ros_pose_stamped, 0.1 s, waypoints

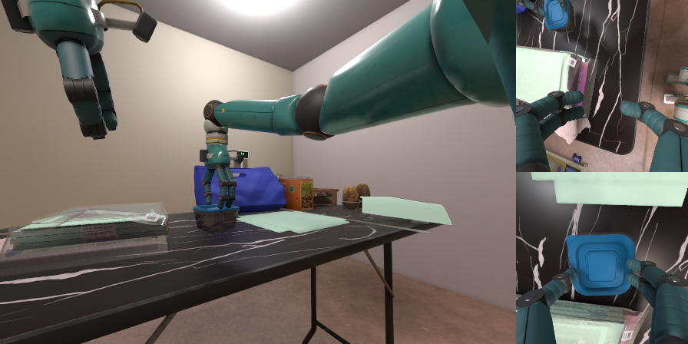R 689 -277 70, -1 1 -100, -100 -10 0, 69, tips 0 -44 145, 12 42 146, -12 42 146. L 471 -36 180, 33 -24 -91, -94 -1 -33, 46, tips 0 32 130, 12 -31 131, -12 -31 131. Camera 156 -50 125, 83 -56 4, -56 -83 0
right_pose: {position: {x: 0.6891, y: -0.2774, z: 0.0705}, orientation: {x: -0.740, y: 0.673, z: 0.004, w: 0.001}}
right_gripper: {position: 0.0689}
right_thumb: {thumb_x: 0.0000, thumb_y: -0.0439, thumb_z: 0.1454}
right_index: {index_x: 0.0115, index_y: 0.0421, index_z: 0.1459}
right_middle: {middle_x: -0.0115, middle_y: 0.0419, middle_z: 0.1461}
left_pose: {position: {x: 0.4713, y: -0.0365, z: 0.1802}, orientation: {x: -0.680, y: 0.704, z: -0.204, w: 0.034}}
left_gripper: {position: 0.0456}
left_thumb: {thumb_x: 0.0000, thumb_y: 0.0318, thumb_z: 0.1296}
left_index: {index_x: 0.0115, index_y: -0.0311, index_z: 0.1309}
left_middle: {middle_x: -0.0115, middle_y: -0.0307, middle_z: 0.1312}

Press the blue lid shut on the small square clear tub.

right_pose: {position: {x: 0.6891, y: -0.2783, z: 0.0526}, orientation: {x: -0.740, y: 0.673, z: 0.002, w: 0.005}}
right_gripper: {position: 0.0687}
right_thumb: {thumb_x: 0.0000, thumb_y: -0.0435, thumb_z: 0.1454}
right_index: {index_x: 0.0115, index_y: 0.0424, index_z: 0.1468}
right_middle: {middle_x: -0.0115, middle_y: 0.0424, middle_z: 0.1464}
left_pose: {position: {x: 0.4728, y: -0.0374, z: 0.1795}, orientation: {x: -0.680, y: 0.704, z: -0.204, w: 0.034}}
left_gripper: {position: 0.0458}
left_thumb: {thumb_x: 0.0000, thumb_y: 0.0325, thumb_z: 0.1302}
left_index: {index_x: 0.0115, index_y: -0.0312, index_z: 0.1308}
left_middle: {middle_x: -0.0115, middle_y: -0.0308, middle_z: 0.1311}
